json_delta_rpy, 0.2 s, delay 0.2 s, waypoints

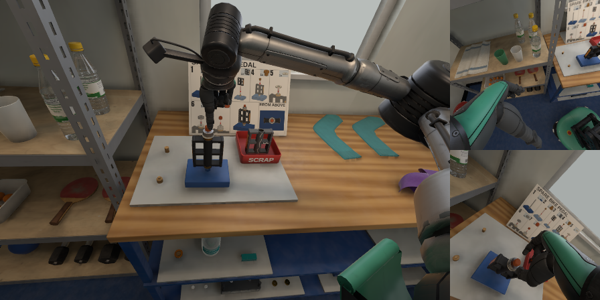R 516 -214 1055, 2 -1 -100, 91 -41 2, 19, tips 14 23 124, 15 68 125, 7 45 66, -10 42 58, -22 39 53. L 401 346 1209, -31 -29 -91, -95 13 29, 96, tips 15 12 123, 21 -106 124, 4 -106 125, -13 -107 122, -28 -104 102. Base. Head -28 32. Camera 143 -42 1289, 67 -40 -63, -47 -88 7

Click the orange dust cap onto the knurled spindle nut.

{"right": {"position": {"x": -36.4, "y": -26.0, "z": 60.0}, "rotation": {"roll": -0.2, "pitch": -0.3, "yaw": 0.8}, "grip": 0.34, "thumb": {"thumb_x": 0.9, "thumb_y": -9.1, "thumb_z": 0.3}, "index": {"index_x": 0.1, "index_y": 10.9, "index_z": 0.2}, "middle": {"middle_x": -0.6, "middle_y": -1.8, "middle_z": 7.5}, "ring": {"ring_x": 0.0, "ring_y": -0.9, "ring_z": 5.1}, "little": {"little_x": 0.9, "little_y": 0.0, "little_z": 5.8}}, "left": {"position": {"x": -0.5, "y": 0.0, "z": -0.4}, "rotation": {"roll": 0.0, "pitch": -0.1, "yaw": 0.0}}, "base": {"forward": -0.1, "left": 0.0, "turn_left": 0.0}}
